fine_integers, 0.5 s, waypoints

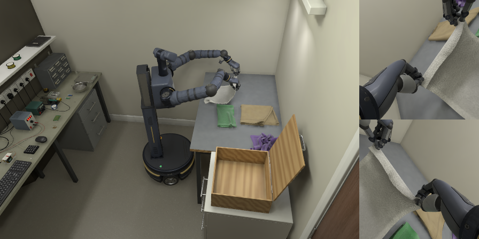R 643 11 158, 15 -5 -99, 98 15 14, 0, tips 15 47 123, 20 62 125, 3 61 125, -13 56 122, -28 58 109. L 706 240 147, 15 -5 -99, -76 64 -15, 0, tips 16 -52 119, 22 -55 126, 4 -54 126, -13 -47 122, -27 -49 110. Base. Camera 105 -1837 1517, 2 75 -67, 99 -8 -7
64252,1103,15790,19540,22728,908,0,1478,4747,12311,2048,6244,12500,270,6091,12506,-1261,5582,12192,-2758,5814,10902,70585,24005,14717,-12819,27332,-1602,0,1597,-5232,11938,2159,-5495,12596,415,-5407,12620,-1269,-4660,12178,-2700,-4899,10958,0,0,0

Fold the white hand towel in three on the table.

65756,575,11317,20468,23837,-2,0,1987,8073,10242,1983,4254,11715,405,5002,12047,-1260,5584,12191,-2766,5821,10888,72223,23484,10366,-13409,28398,16,0,1916,-7443,10599,1961,-3333,11580,505,-4129,11959,-1271,-4795,12109,-2706,-4893,10957,2,0,0
